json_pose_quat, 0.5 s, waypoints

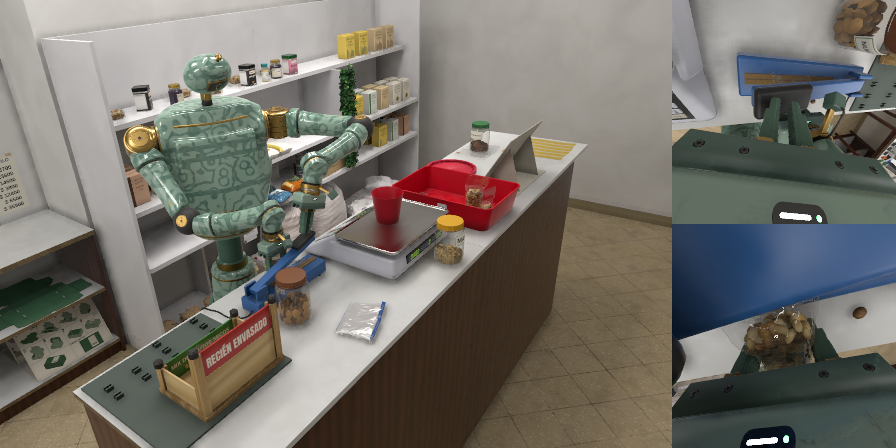R 378 92 30, 1 -1 -100, 49 -87 1, 53. L 411 191 175, 16 -29 -94, 39 -86 33, 13. Base. Camera 1876 -258 942, -84 32 -44, 38 92 -5
{"right": {"position": [0.378, 0.092, 0.030], "rotation": [0.005, 0.967, 0.256, 0.002], "gripper": 0.053}, "left": {"position": [0.411, 0.191, 0.175], "rotation": [0.160, 0.963, 0.210, 0.048], "gripper": 0.013}, "base": [0.000, 0.000, 0.000]}

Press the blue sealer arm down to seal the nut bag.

{"right": {"rotation": [0.007, 0.967, 0.255, 0.002]}, "left": {"position": [0.403, 0.203, 0.111], "rotation": [0.160, 0.963, 0.210, 0.047]}}
